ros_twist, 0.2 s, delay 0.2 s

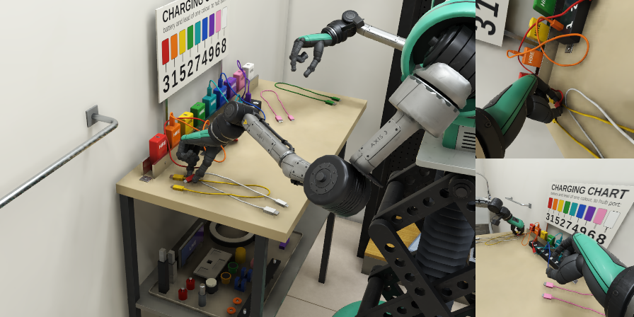R 454 -302 163, 6 62 -78, 79 45 42, 14, tips 15 26 124, 15 67 126, 6 43 74, -10 40 66, -21 39 59. L 571 142 18, 19 36 -91, -87 50 2, 4, tips 15 -31 125, 16 -58 126, 6 -43 74, -10 -40 66, -22 -39 60. Base. Camera 17 1188 744, 33 -80 -50, -91 -40 4

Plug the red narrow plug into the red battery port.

right_twist: {linear: {x: 0.000, y: 0.000, z: 0.000}, angular: {x: 0.00, y: 0.00, z: 0.00}}
right_gripper: {position: 0.014}
right_thumb: {thumb_x: 0.000, thumb_y: 0.000, thumb_z: 0.000}
right_index: {index_x: 0.000, index_y: 0.000, index_z: 0.000}
right_middle: {middle_x: 0.000, middle_y: 0.000, middle_z: 0.000}
right_ring: {ring_x: 0.000, ring_y: 0.000, ring_z: 0.000}
right_little: {little_x: 0.000, little_y: 0.000, little_z: 0.000}
left_twist: {linear: {x: 0.001, y: 0.000, z: 0.019}, angular: {x: 0.00, y: 0.00, z: 0.00}}
left_gripper: {position: 0.000}
left_thumb: {thumb_x: -0.002, thumb_y: -0.024, thumb_z: -0.008}
left_index: {index_x: 0.004, index_y: 0.016, index_z: -0.009}
left_middle: {middle_x: 0.000, middle_y: 0.000, middle_z: -0.009}
left_ring: {ring_x: 0.000, ring_y: 0.000, ring_z: -0.009}
left_little: {little_x: 0.000, little_y: 0.000, little_z: 0.000}
cmd_vel: {linear: {x: 0.000, y: 0.000}, angular: {z: 0.00}}
